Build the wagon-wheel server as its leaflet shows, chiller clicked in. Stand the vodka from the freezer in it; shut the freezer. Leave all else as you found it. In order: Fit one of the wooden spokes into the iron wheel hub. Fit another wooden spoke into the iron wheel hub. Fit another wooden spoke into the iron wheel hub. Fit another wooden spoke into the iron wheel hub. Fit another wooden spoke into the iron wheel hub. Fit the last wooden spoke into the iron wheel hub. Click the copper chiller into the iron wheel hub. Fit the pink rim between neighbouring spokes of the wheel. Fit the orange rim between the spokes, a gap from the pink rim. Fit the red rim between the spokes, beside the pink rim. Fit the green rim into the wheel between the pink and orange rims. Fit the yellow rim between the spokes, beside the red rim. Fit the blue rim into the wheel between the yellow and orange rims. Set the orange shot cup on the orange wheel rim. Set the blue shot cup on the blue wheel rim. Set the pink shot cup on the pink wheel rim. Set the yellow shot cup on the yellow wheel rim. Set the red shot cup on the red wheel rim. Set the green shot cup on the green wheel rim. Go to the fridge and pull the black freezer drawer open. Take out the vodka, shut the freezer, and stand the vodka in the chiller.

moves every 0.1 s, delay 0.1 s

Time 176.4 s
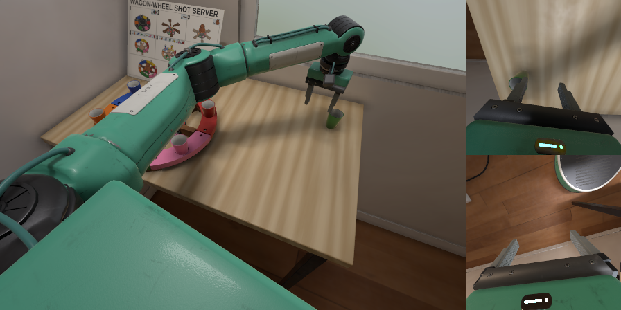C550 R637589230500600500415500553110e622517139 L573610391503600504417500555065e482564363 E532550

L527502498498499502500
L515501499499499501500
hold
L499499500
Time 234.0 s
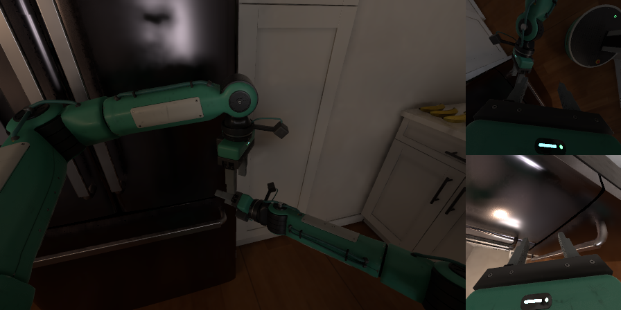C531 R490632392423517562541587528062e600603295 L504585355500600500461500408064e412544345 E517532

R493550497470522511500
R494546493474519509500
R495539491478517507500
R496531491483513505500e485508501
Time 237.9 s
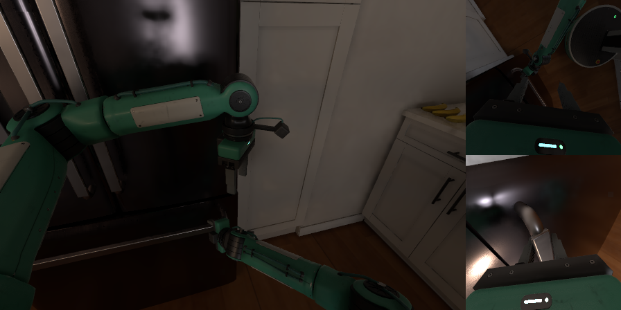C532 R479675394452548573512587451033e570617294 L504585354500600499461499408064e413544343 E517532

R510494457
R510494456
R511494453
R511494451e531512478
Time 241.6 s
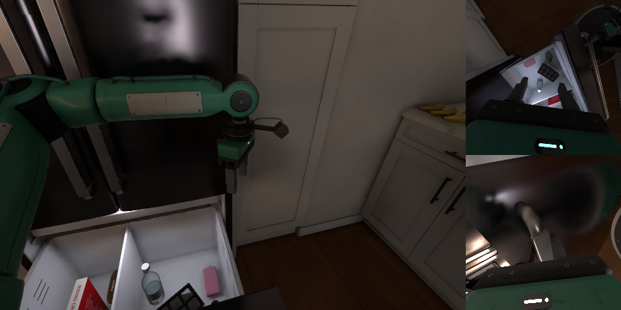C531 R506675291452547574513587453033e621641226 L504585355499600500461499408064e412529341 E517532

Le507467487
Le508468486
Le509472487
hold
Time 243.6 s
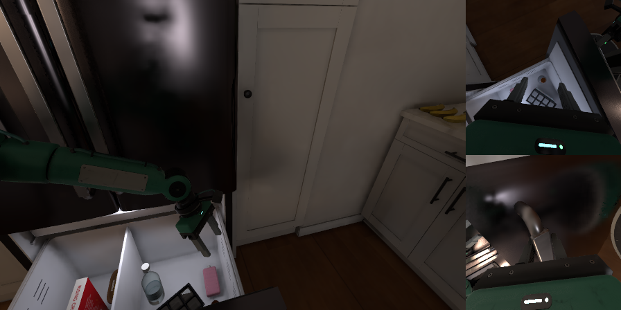C531 R506675291452547574513587452033e622640226 L486639348541590484463500407064e383549331 E517532

L488557494496499490500
L489558495497499491500
L492559496498500492500
L494559497498500493500
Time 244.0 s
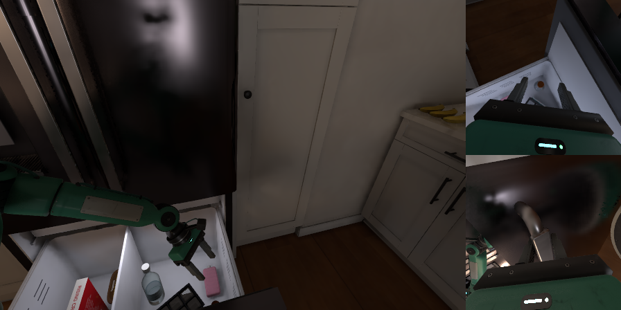C531 R506676291452547574513587452033e622640226 L481665346554582479464500407064e379566329 E517532

L496558498498499495500
L496559499499499496500e513542501
L498555499
L499549499500500499500
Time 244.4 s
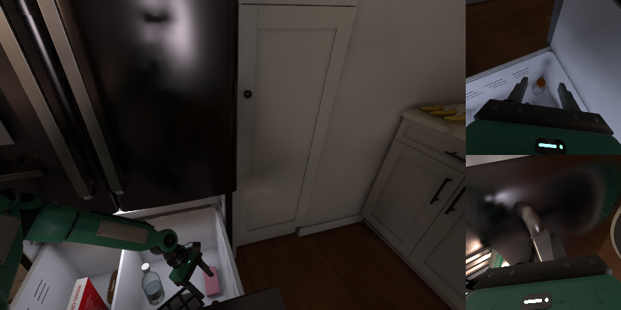C531 R506675291452548574513587452033e622640226 L479691345560577477465500406064e382584329 E517532

L500536499
L500524499
L500511500
hold
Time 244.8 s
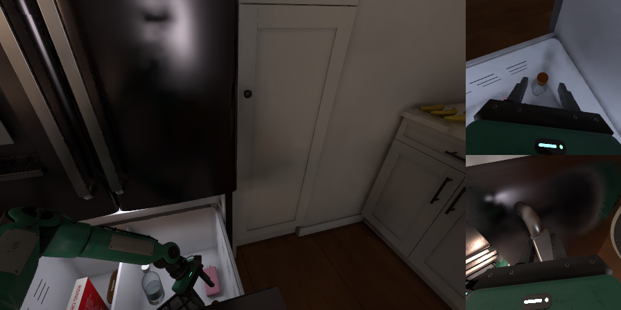C531 R506675291452548574513587452033e622640226 L479706345560576477464500407064e387597328 E517532

hold
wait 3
L501499499
hold
L501499499
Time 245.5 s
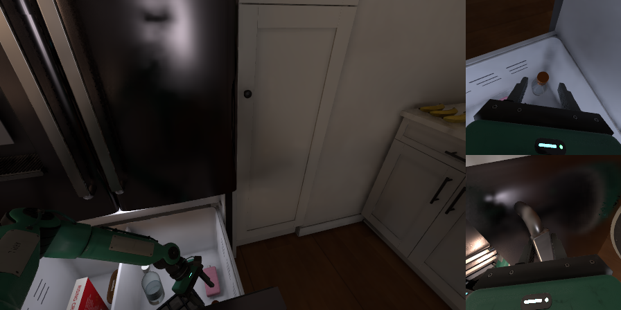C531 R506675291452548574513587452033e622640226 L479706345560576477465500406064e387597328 E517532

hold
hold
L501507499
L503518498
L504530497
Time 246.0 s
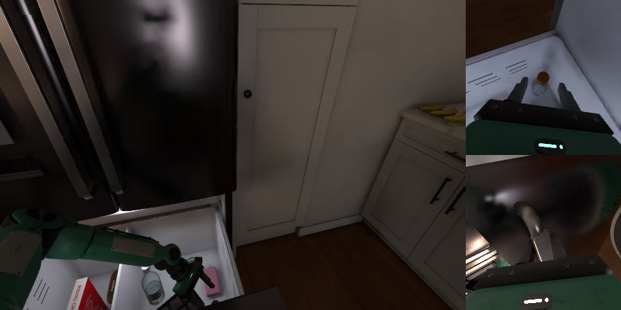C531 R506675291452548574513587452033e622640226 L480709345560576477465500406064e388598328 E517532

L505538497e519528497
L507538496
L508534496
L509527496
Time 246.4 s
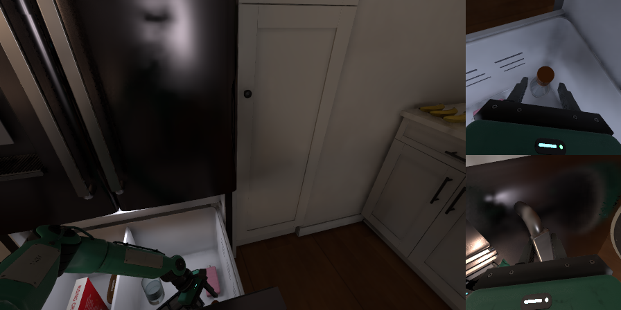C531 R506675291452548574513587452033e622640226 L483724343560576477464500407064e395610326 E517532

L510521495
L510516496
L509512496501499501460
L506506498501500501460
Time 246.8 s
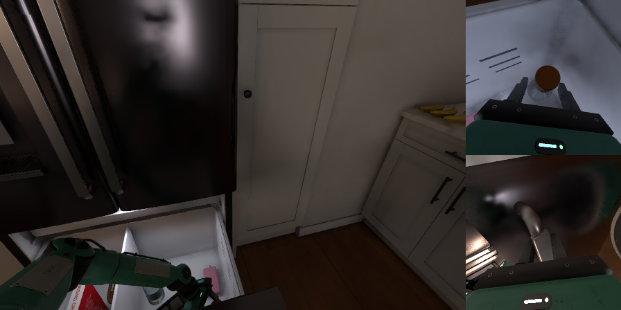C531 R506675291452548574513587452033e622640226 L487734342560576477465500406064e402619324 E517532

L501501499500500500460
L499499500500500500468
hold
hold
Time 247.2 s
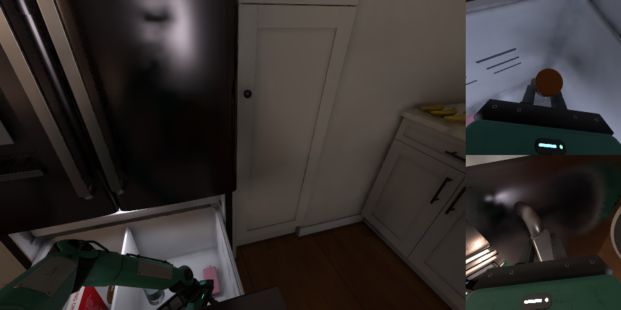C531 R506675291452548574513587452033e622640226 L488735342560577477465500406028e403620324 E517532

L500497499
L500488499
L500477499
L501464501e488474512
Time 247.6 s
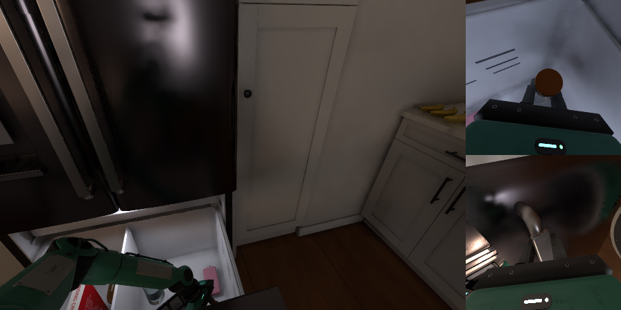C531 R506675291452548574513587452033e622640226 L487733341559577477465499406028e403619324 E517532

L500455501e484469512
L500445501e482462513
L500438500e481457512
L501433500e482455510
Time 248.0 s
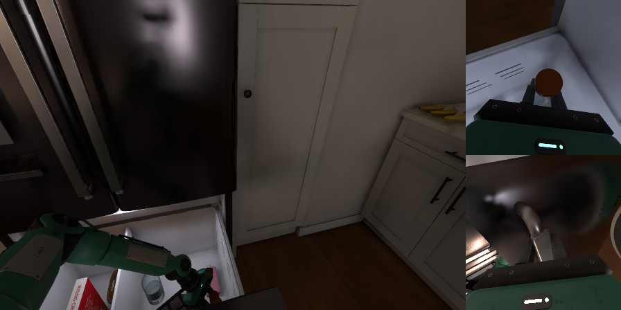C531 R506675291452548574513587452033e622640226 L487714341559578477465499406028e396605330 E517532

L501432499e482453507
L501432499e484455504
L501433499e485457501
L502432499e484459497
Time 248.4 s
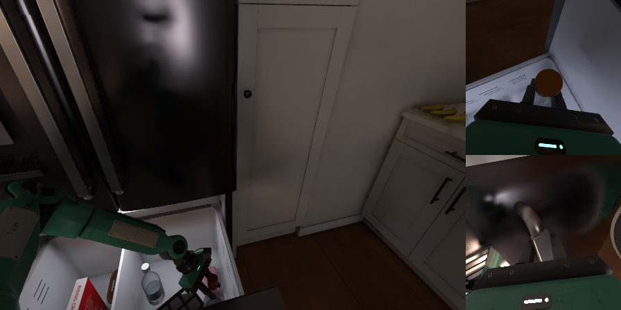C531 R506675291452548574513587452033e622640226 L487687341559578477465499406028e389583333 E517532

L502432499e482460493
L502432500e481467489
L503433501e481478486
L505432502501499498500e482479485
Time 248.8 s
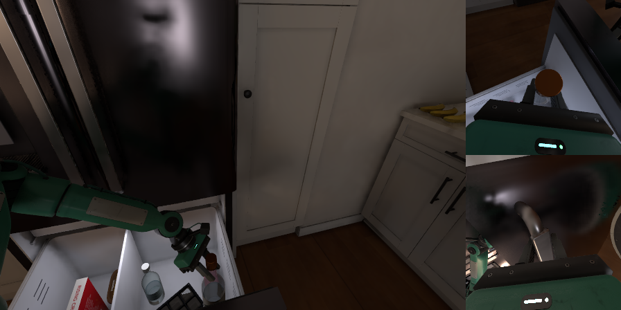C531 R506675291452548573513587452033e622641226 L488659341559578477465499406028e382566331 E517532

L507432503e488477489
L510432505501498498500e493476492
L513433506e496475495
L515435506501498499500e503477499
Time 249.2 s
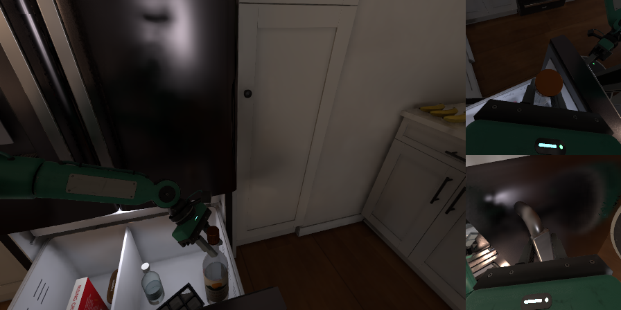C531 R506675291452548573513587452033e622640226 L492628343560577478467499406028e376553326 E517532

L517435507501497499500e504476500
L519436508501496499500e508476502
L520436509502496498500e512474503
L522438511502496498500e516474505
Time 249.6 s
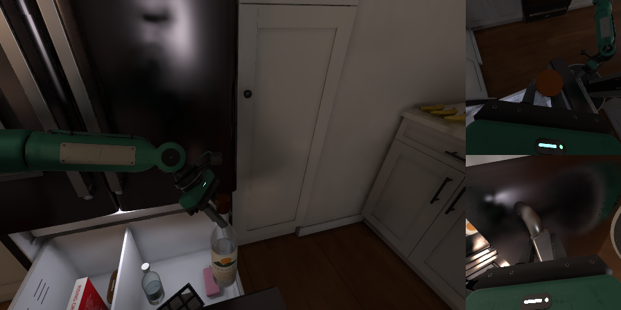C531 R506675291452548574513587452033e622640226 L500602347560578481472499404028e379542327 E517531

L523438511501495499500e518474506
L524439511501495499500e520474506
L524440510501496498500e521474505
L524439511501496498500e523473504
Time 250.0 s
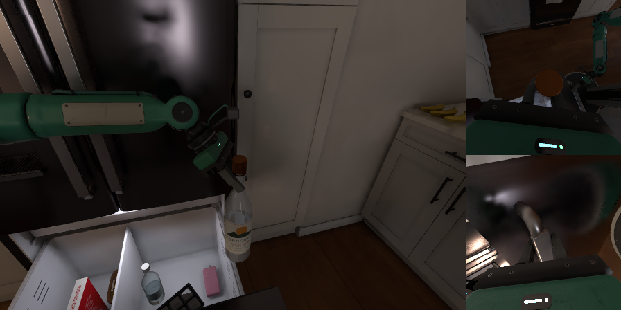C531 R506675291452548574513587452033e622640226 L509580352561578485478499403028e386533329 E517532

L524439511502495499500e524473503
L524439511502495499500e525473502
L523440510501495498500e526474501
L521443509501495498500e526476501
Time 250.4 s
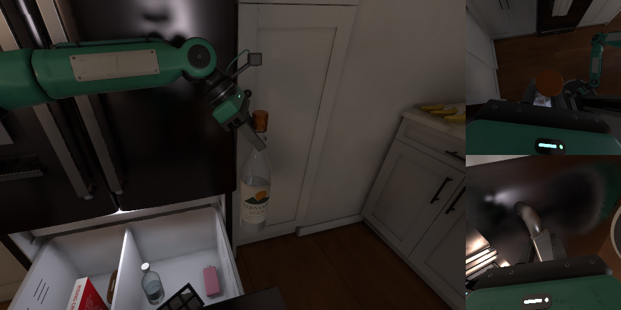C531 R506675291452548574513587452033e622640226 L520555357562578489484499401028e396520330 E517532

L519449508501496498500e525479500
L515460506501497498500
L509472504
L503484501
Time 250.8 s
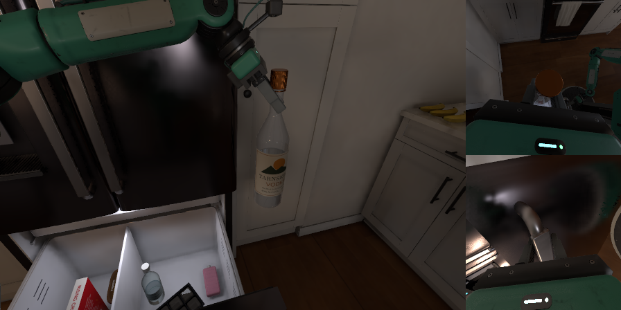C531 R506675291452548574513587452033e621640226 L528537361563577493490500401028e406511329 E517532

hold
hold
hold
hold
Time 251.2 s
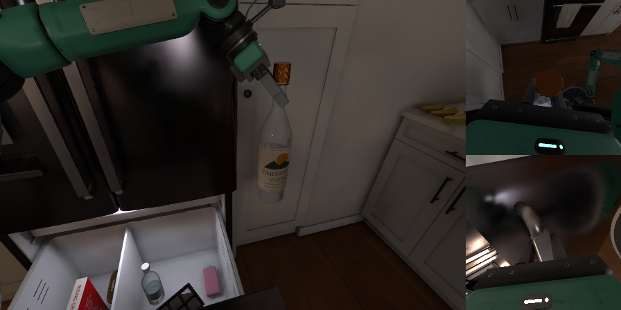C531 R506675291452548574513587452033e622640226 L528535361564577493490500401028e408510329 E517532

hold
L498496498
hold
hold
